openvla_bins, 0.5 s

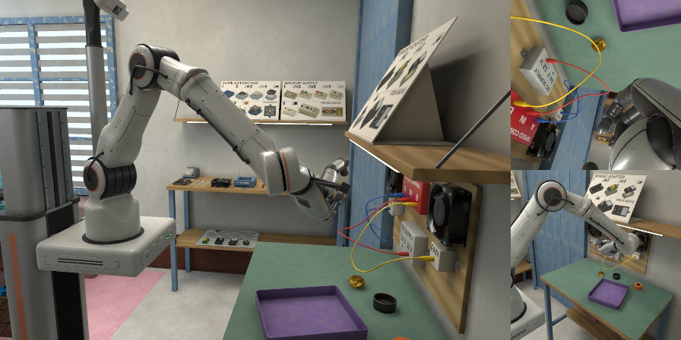R 229 30 895, 65 -37 66, -2 86 51, 28, tips 24 32 155, 23 101 157, 9 62 105, -14 57 94, -30 56 85. Base. Camera 1297, 1 -98 -18

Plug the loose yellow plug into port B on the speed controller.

done
